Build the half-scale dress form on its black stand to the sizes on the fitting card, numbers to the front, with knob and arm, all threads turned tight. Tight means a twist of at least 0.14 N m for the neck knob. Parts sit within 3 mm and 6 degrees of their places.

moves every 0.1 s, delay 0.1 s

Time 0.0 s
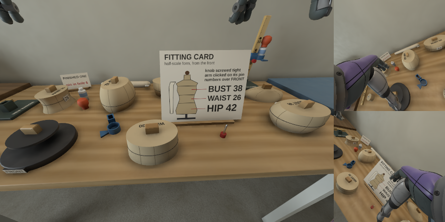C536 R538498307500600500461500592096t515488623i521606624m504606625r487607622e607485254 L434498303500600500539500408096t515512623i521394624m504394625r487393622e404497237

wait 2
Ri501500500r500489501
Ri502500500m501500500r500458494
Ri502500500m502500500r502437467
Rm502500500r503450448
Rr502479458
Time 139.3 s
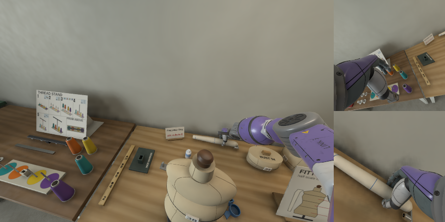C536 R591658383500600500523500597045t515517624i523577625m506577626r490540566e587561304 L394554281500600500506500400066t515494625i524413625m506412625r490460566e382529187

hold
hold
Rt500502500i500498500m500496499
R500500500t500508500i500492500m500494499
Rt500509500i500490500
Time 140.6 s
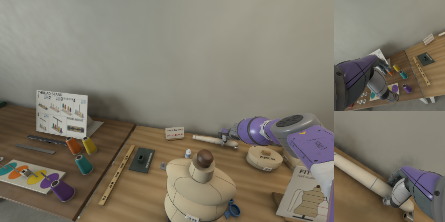C536 R591657383501600500523500597029t515524624i523568625m506568624r490540563e588560304 L394554281500600500506500400066t515494625i524413625m506412625r490460566e382529187

R501458498r500500497
R503445494r500500497
R505440487t503531489i498483495m500485494r500500497
R507443481t503528491i498484496m500486495
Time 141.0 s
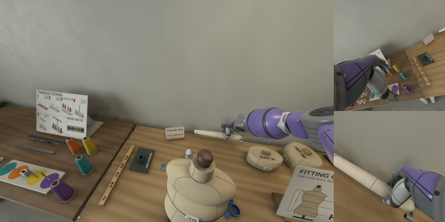C536 R592637381501600501523499597029t515524624i524568625m506568624r490540559e601547297 L394554281500600500506500400066t515494625i524413625m506412625r490460566e382529187

R506456483t502526492i498486496m500488496r500501498
R504471489499500501500t502524493i498487497
R501486495t502521494i499488497m499490497r500501498
Rt502520495i499489497m499491497r500501499
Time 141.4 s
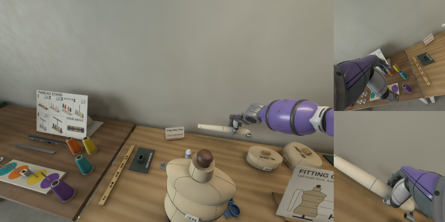C536 R594624376500600500523500597030t515524624i523568625m506569625r490541557e609542288 L394554281500600500506500400066t515494625i524413625m506412625r490460566e381529187

R500500500t502519495
Rt502520495r499501499
Rt502522494m500490497 B499500500
Rt502525492i499487496m500489496 B494504500
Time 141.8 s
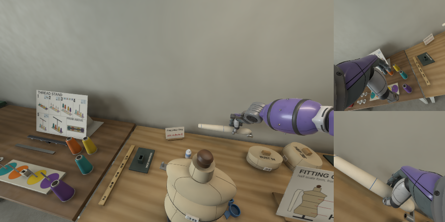C536 R594624376500600500523500597030t515523624i524568625m506568625r490543556e609542288 L394554281500600500506500400066t515494625i524413625m506412625r490460566e382529187

Rt502526492 B485510500
Ri498487496m499488496 B474518501
Rt503527491i498486496 B464525501
B456530502
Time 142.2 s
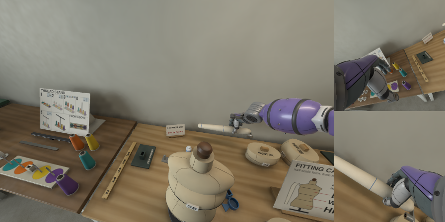C536 R594624376500600500523500597029t515524624i524568625m506568625r489543555e609542287 L394554280500600500506500400066t515494625i524413625m506412625r490460566e381529186

B452533502
B449535502
Rt503525492i498487496 B450534501
B453532501
